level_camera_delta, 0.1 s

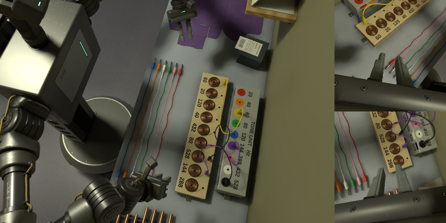R -9 907 112, 47 82 31, 87 -37 -34, 22. L 84 926 694, 24 74 -63, -94 0 -35, 22. Base. Camera 1138, 0 93 36, 100 0 0

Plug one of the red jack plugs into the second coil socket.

R500500499500500500500 L500500500 B500500506
